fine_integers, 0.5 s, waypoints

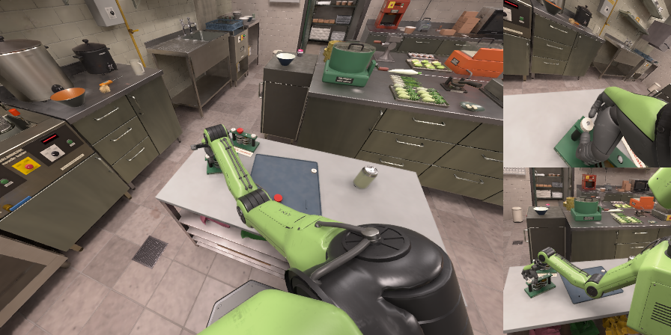R 702 -126 75, 1 10 -99, 100 -8 0, 18, tips 17 24 106, 17 70 108, 7 43 74, -10 40 66. Head -28 49. Camera 119 -37 633, 58 -31 -75, -48 -88 0
70216,-12635,7531,-22533,-20872,-1189,1783,1697,2380,10616,1685,7022,10755,668,4304,7378,-1032,4007,6624,-4951,8473

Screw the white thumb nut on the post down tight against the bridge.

70398,-12796,7560,-18294,-27940,2171,1796,1668,2410,10690,1661,7025,10747,667,4305,7389,-1035,4008,6552,-4945,8471
